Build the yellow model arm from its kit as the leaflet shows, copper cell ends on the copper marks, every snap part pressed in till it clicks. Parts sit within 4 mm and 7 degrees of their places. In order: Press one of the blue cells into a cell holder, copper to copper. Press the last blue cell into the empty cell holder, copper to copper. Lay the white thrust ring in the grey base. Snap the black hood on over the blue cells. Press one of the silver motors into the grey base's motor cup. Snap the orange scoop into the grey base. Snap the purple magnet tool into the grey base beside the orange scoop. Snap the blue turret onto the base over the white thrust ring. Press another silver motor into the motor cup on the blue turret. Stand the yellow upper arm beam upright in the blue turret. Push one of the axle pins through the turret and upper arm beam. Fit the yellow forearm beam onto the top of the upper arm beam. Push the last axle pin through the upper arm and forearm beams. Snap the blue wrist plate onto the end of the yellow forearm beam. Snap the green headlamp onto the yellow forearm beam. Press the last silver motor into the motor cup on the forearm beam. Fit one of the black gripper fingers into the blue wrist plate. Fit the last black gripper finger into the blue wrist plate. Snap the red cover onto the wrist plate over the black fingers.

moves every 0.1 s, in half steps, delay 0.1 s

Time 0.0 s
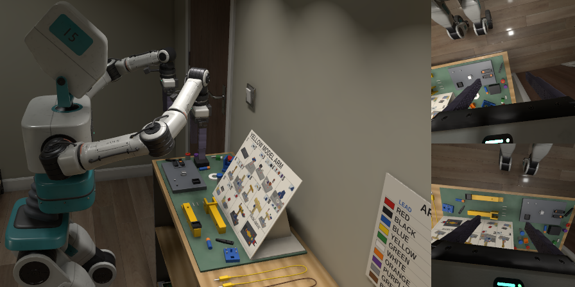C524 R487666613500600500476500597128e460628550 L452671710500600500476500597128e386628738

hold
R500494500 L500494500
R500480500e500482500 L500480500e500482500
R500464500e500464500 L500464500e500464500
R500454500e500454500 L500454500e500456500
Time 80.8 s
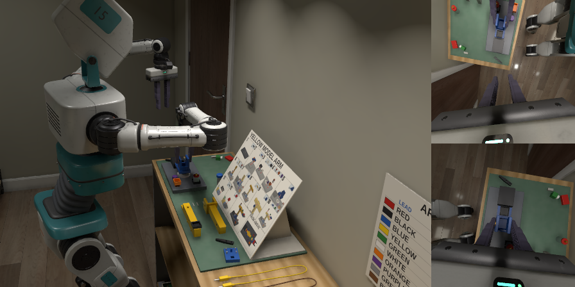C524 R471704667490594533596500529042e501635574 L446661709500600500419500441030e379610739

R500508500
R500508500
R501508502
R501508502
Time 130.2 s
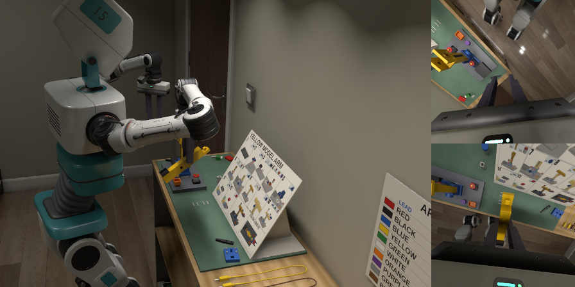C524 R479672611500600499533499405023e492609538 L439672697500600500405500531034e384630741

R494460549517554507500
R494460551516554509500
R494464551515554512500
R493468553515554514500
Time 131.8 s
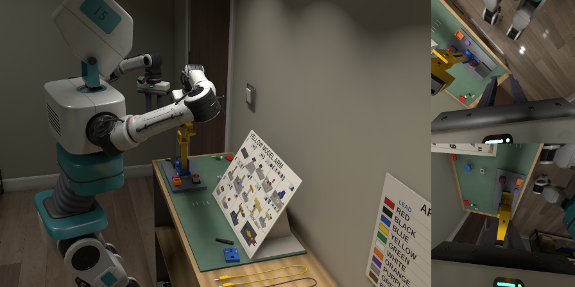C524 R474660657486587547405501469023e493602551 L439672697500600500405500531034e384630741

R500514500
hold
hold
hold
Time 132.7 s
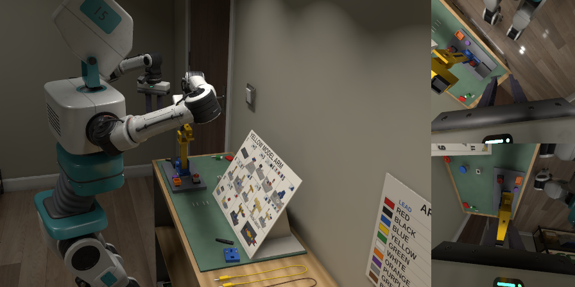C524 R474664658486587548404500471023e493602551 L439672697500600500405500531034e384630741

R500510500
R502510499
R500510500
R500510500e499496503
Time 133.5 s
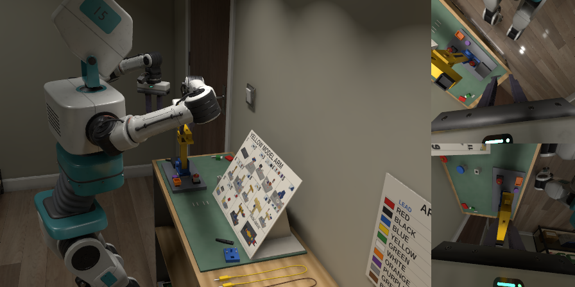C524 R474667658485586549404500471023e493602550 L439672696500600500405500531034e384630741

R499524498
R499514503
R499508498
R499510498
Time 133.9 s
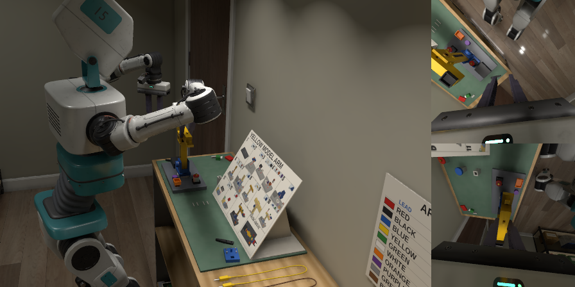C524 R474671658486587548404500471023e493603551 L439672697500600500405500531034e384630741

R500510500e498496501
R501510502e497494503
R500510500e499496503
R500508500
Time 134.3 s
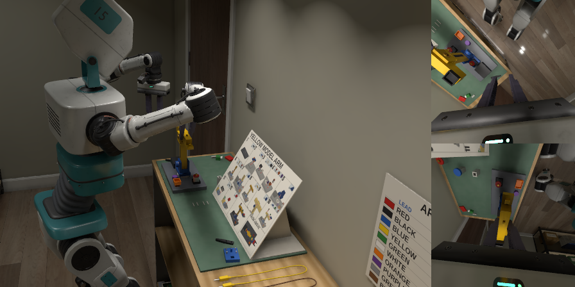C524 R474673658486587548404500471023e493602552 L439672697500600500405500531034e384630741

R500508500
R500510500
R500510500
hold
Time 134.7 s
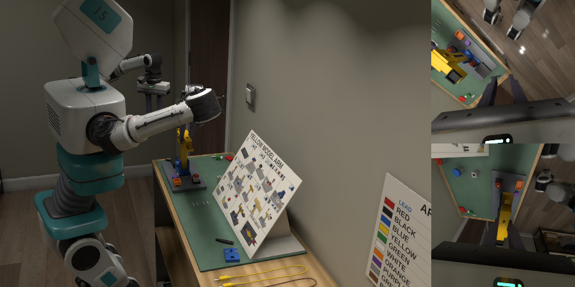C524 R474675658486587548404500471023e493603552 L439672697500600500405500531034e384630741

hold
R500500500
R500498500
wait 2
R500498500500500500515
R500498500500500500509
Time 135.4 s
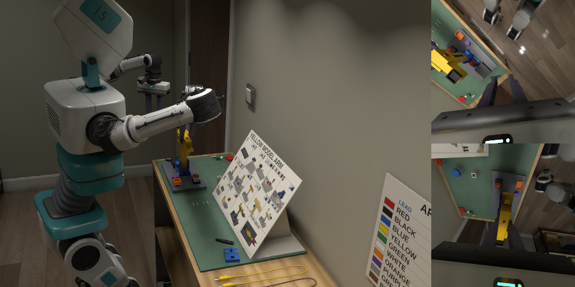C524 R474675657486587548404500471023e493603552 L439672697500600500405500531034e384630741

R500500500
R500500500
hold
hold
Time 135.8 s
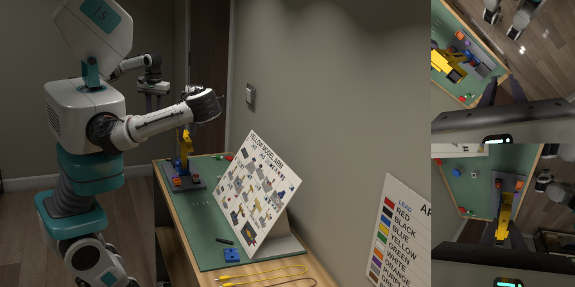C524 R474675658486587548404500471032e493603552 L439672697500600500405500531034e384630741

R500492500 L505494496497506499508
R500472500 L519480489496516495500e507478495
R505452490496500499500 L540466482495528491500e516458490
R519440468489500498500 L564456470492540488500e532454483
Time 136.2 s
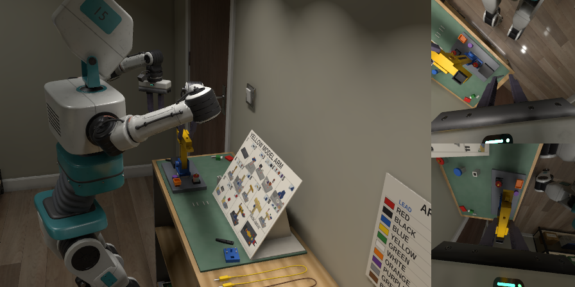C524 R474669657486587547404500471032e492601551 L443668694503600498409504542038e386626740

R532444445484500495500 L582454461491548486500e547468477
R542464424479500495500 L591462458492550484500
R548482412477500493500 L593472457493550481500
R553494408476500491500e484496461 L595484457495550479500
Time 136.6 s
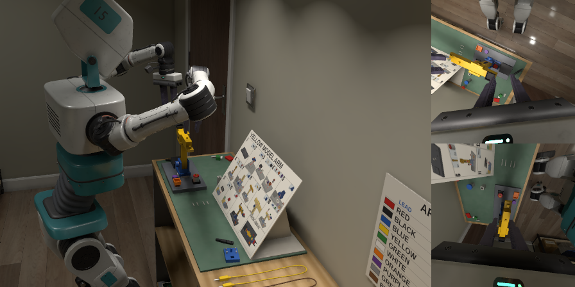C524 R482660641490594534404500471032e489598543 L462660685512599488432517572042e398621734

R552498406476500491500 L597494456497550478500
R554500405475500494500 L597502456496550476500
R554502405475500494500 L597512456498548475500
R552504406476500491500 L594524459500548475500
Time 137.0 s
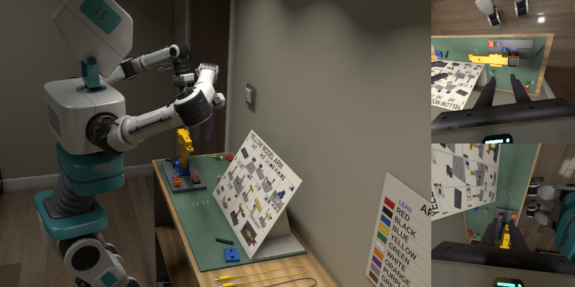C524 R494660620494598517404499471032e486600535 L483660675521595479468527591042e410624726

R550504411476500491500 L591532458501548472500
R542504424479500495500e492502482 L588542461503546472500
R533504442484500495500e491498486 L584550462503544472500
R524502460488500496500 L579560464504544469500
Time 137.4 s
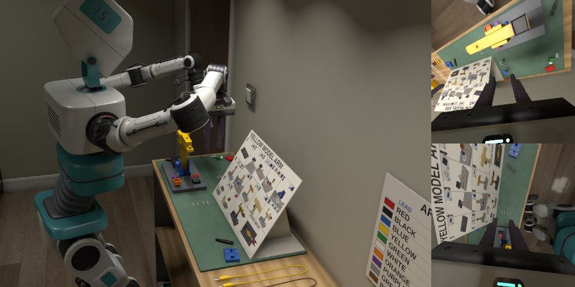C524 R503660604499600503404500471032e484601530 L503668666530591470507529596042e419632718

R513500476 L572568469506544468500
R505500490 L566574471506544468500
R501502497497500499500 L559578473507544466500
L552584478509542465500
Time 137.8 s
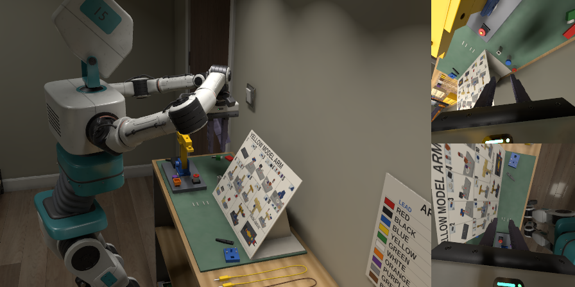C524 R504660601499600501404500471032e484602529 L516682659538585463541520589042e422640714

R501500502 L540584482510538467500
L528576488509530471500
L516562492505522479500
L508544497502512489500
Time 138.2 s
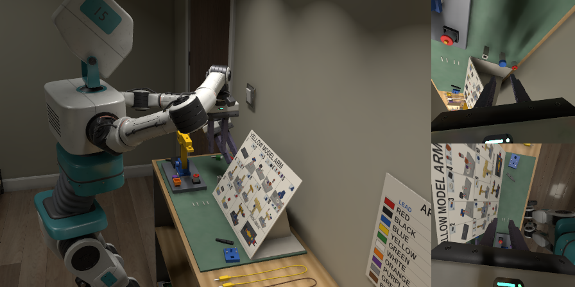C524 R504660601500600500404500471032e484601529 L524700656546577457567502574042e422655709

L502526499
hold
L498504501
hold
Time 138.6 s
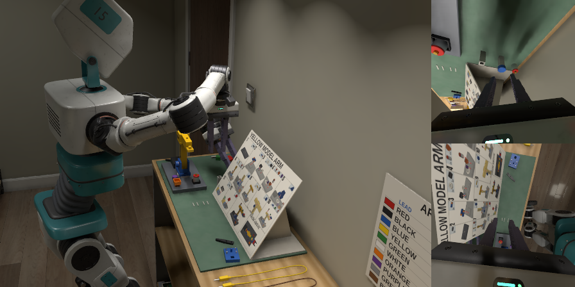C524 R504660601500600500404500471032e484601529 L524703656547577456568500573042e422657709

hold
hold
L498508501
L498516501
L498526501499500498500e496510501
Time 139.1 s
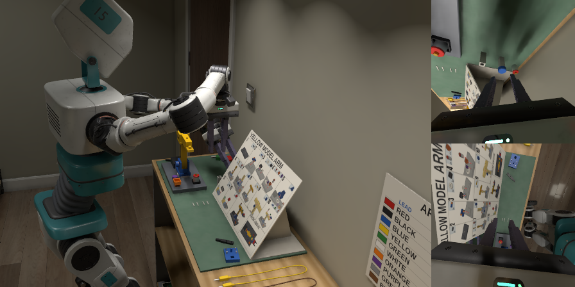C524 R504660601500600500404500471032e484601529 L524705656547577456568500573042e421657709

L500532500e496510501
L500526500
L500516500500500500472
L500508500
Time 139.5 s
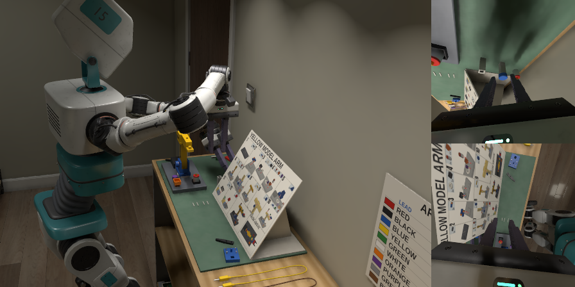C524 R504661601500600500404500471032e484601529 L524711656547576456568500573042e421660709

hold
hold
hold
hold
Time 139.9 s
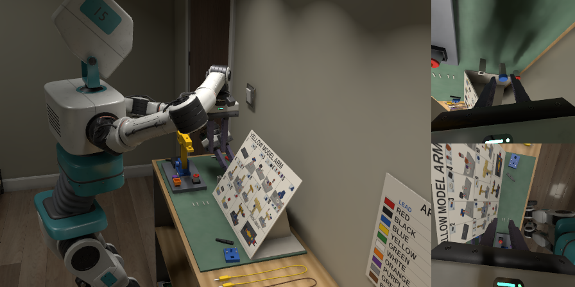C524 R504660601500600500404500471032e484601529 L524711656547576456568500573025e421660709

hold
hold
L500496500
L500480500
L501462502
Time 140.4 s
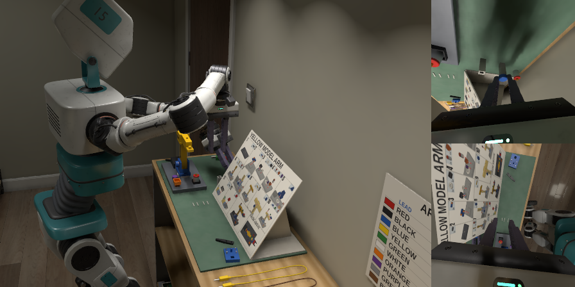C524 R504661601500600500404500471032e484601529 L524709656547576456568500573025e421659709

L498448501
L498444501
L500444500
L499442498503504497500
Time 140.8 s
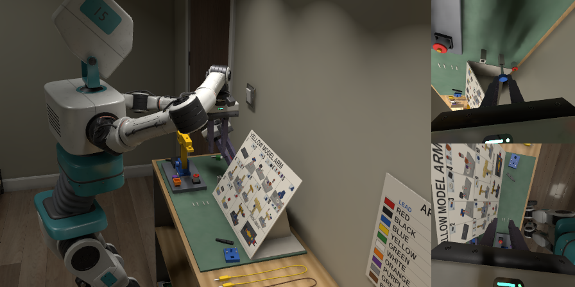C524 R504660601500600500404500471032e484601529 L524698656547576456568500573025e421654711

L490434491509518482500
L477426483514530466500
L465428472514534461500e464490544
L456436464516536461500
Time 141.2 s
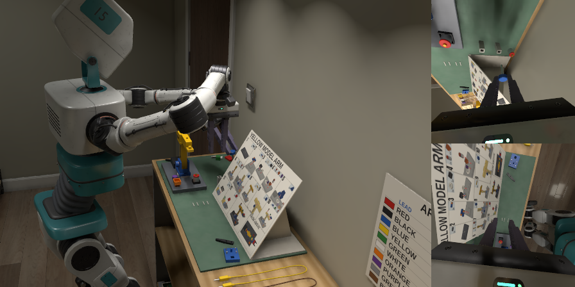C524 R504660601500600500404500471032e484601529 L519682652554570453578478558025e417651718

L451442458516536461500
L447446451516534461500
L442450448515534459500
L437454446513534457500
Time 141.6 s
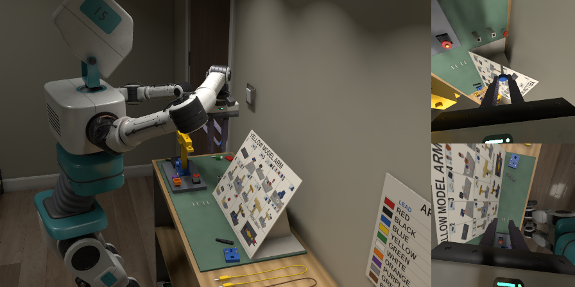C524 R504661601500600500404500471032e484601529 L509671643561559447579451536025e412651723

L434460444513534457500
L429464442513532457500
L423472442510530456500
L418480441507530453500
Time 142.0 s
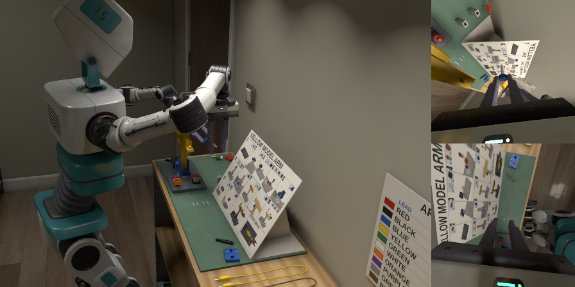C524 R504661601500600500404500471032e484601529 L491662630564542436561421509025e403656729

L415494443505528452500
L414508447503524453500
L416526459499520454500
L423542472497518454500
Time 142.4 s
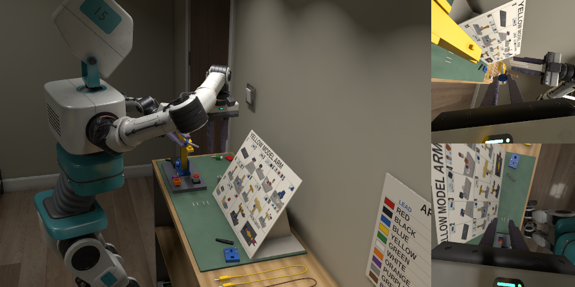C524 R504661601500600500404500471032e484601529 L472663619563520425529404499025e390669731

L440550487496512459500
L459548497497508467500
L473538503498504477500
L487526505499502485500
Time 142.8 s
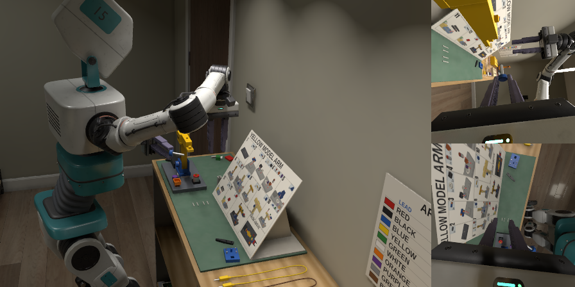C524 R504660601500600500404500471032e484601529 L462673618560502420503400500025e375677730

L494514502
hold
hold
hold
B500500503
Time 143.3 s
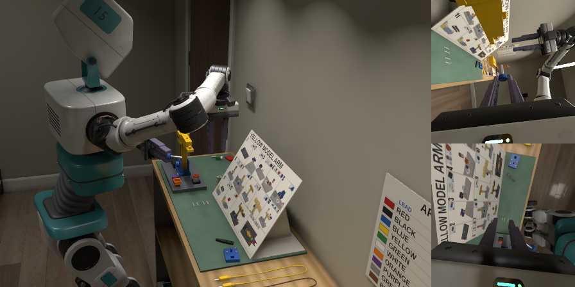C524 R504660601500600500404500471032e484601529 L461675618560500420500400500025e374678731

B500500513
B500500528
R499500503 B500500542
B500500553
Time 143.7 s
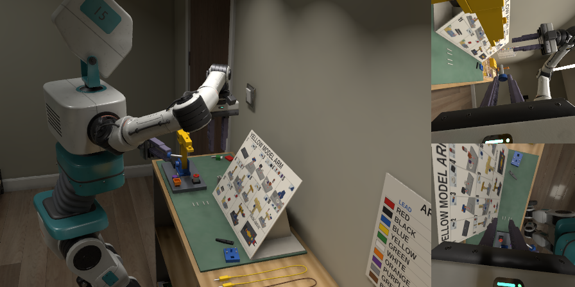C524 R505661608500600500406500465032e490601537 L460675622565500424500400500025e364678730

L499500503 B500500562
R501500502 B500500568
B500500571
B500500571
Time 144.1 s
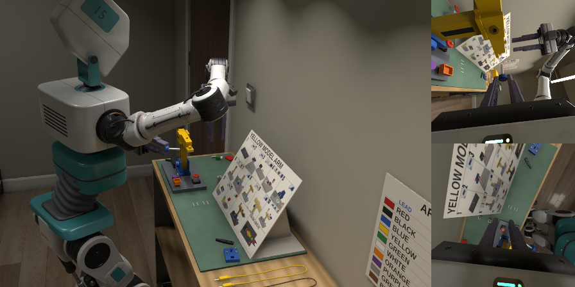C524 R503661632500600499415500448032e502601562 L456675638578500438500400500025e340677724

B500500568
B500500562
B500500553
B500500541
